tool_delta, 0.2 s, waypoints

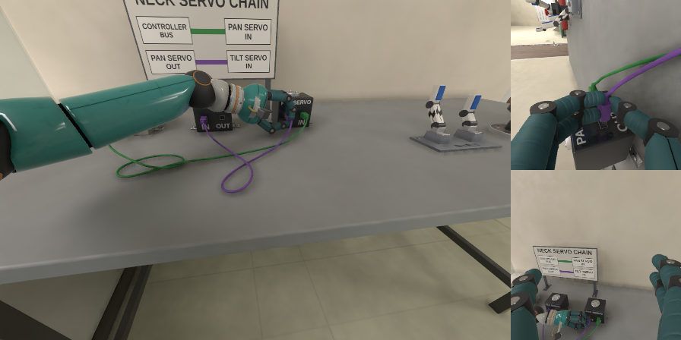R 225 -285 278, -34 7 94, 94 -2 35, 126, tips 0 -75 146, 12 74 147, -12 74 147. L 92 135 472, 88 31 36, -32 95 -2, 5, tips 0 23 146, 12 2 137, -12 -1 139. Base. Head 14 33. Camera 187, 0 55 84, 100 0 0

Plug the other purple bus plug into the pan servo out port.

R500500500 L497500501500500500495t500478491i500513490m500515490 B500500500
